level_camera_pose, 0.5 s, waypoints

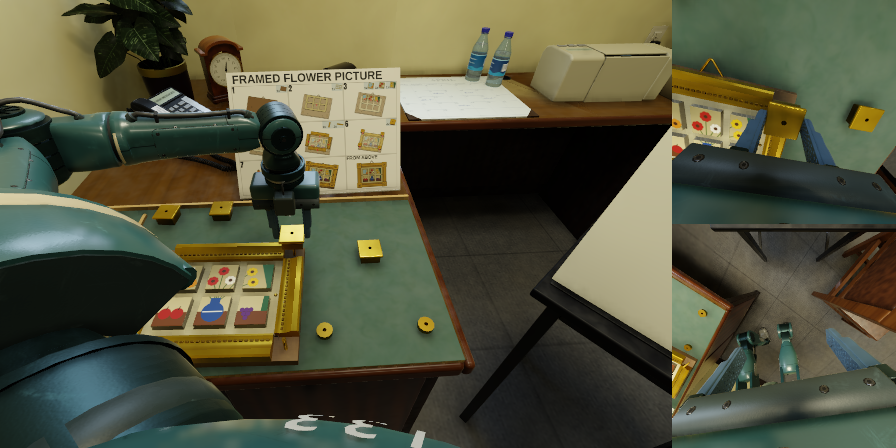R 355 227 79, 0 100 0, 80 0 -61, 110. L -84 427 439, 0 100 1, 100 0 3, 47. Base. Head 37 43. Camera 1274, 0 68 73, 100 0 0
R589557270500600500580500439110 L479607360500600501600500503047 B500500500 E500500

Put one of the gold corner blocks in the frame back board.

L479608360499600501600500502037 E499500
